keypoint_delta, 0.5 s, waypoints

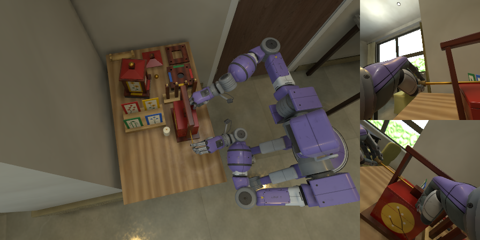R 97 1073 460, -35 93 -13, -88 -37 -31, 0, tips 21 42 81, 18 42 122, 6 44 75, -10 40 66. L 100 1067 256, -85 52 -3, 43 73 53, 5, tips 13 -38 123, 23 -60 127, 3 -55 125, -12 -50 122. Base. Camera 1997, 2 94 34, 100 -3 0

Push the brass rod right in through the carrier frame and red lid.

R495521504507502503506503503t501502500i498500500m500500499r500500500 L490501550497497500501504505t510484494i497521491m501504498r500500500 B500500500
